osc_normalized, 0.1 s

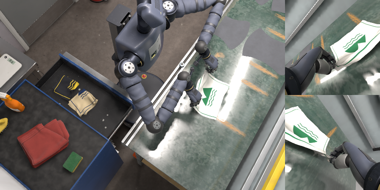R 440 -81 126, -4 -18 -98, 100 4 -5, 0, tips 16 47 122, 22 57 126, 5 54 124, -13 51 121, -28 53 109. L 433 175 108, -4 5 -100, -100 -4 4, 0, tips 15 -46 121, 21 -58 125, 4 -54 123, -12 -52 122, -27 -54 109. Base. Camera 487 -709 1581, -21 32 -92, 86 52 -2

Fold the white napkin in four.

[-0.036, -0.001, -0.004, -0.004, 0.033, -0.002, 1.00, 0.000, 0.000, 0.000, 0.000, 0.000, 0.000, 0.000, 0.000, 0.000, 0.000, 0.000, 0.000, 0.000, 0.000, 0.000, -0.027, 0.000, -0.001, -0.004, 0.024, 0.001, 1.00, 0.000, 0.000, 0.000, 0.000, 0.000, 0.000, 0.000, 0.000, 0.000, 0.000, 0.000, 0.000, 0.000, 0.000, 0.000, 0.000, 0.000, 0.000]
